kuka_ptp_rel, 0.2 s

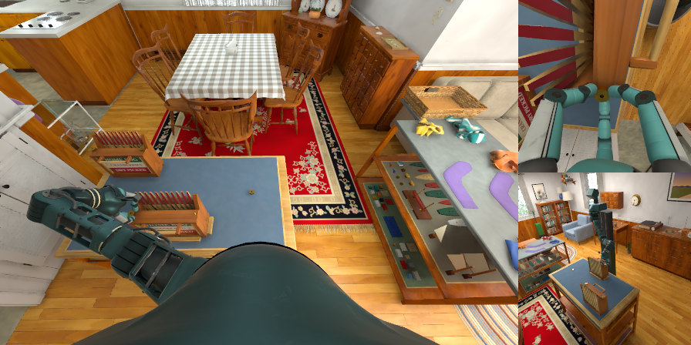R joints -67 51 56 -44 -102 -99, 367 479 1064, 5 1 -100, -92 40 -5, 18, tips 0 -22 152, 13 7 151, -13 8 152. Torso joints 806. Base. Camera 103 2 1692, 59 1 -81, 1 -100 0

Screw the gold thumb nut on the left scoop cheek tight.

PTP_REL {A1 0.45, A2 5.86, A3 -12.20, A4 1.66, A5 -6.07, A6 17.51}
GRIP(3.2)
